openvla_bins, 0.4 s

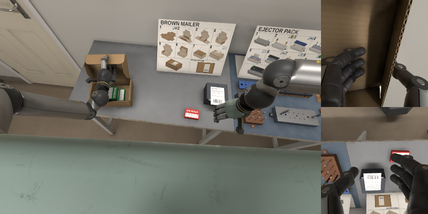R 290 41 664, 0 31 95, -100 -6 2, 61, tips 0 -40 145, 23 38 147, 0 38 147, -23 38 147. L -276 -234 810, -2 -83 55, -3 -55 -83, 44, tips 0 35 146, 23 -25 146, 0 -27 146, -23 -26 147. Base. Head 3 66. Camera 822, 0 -41 -91

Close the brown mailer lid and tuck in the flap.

128 128 128 128 128 128 125 128 128 128 128 128 128 128 128 128 128 128 128 129 134 121 121 128 127 48 128 125 127 128 129 127 128 130 128 128 129 127 128 128 128 128 128
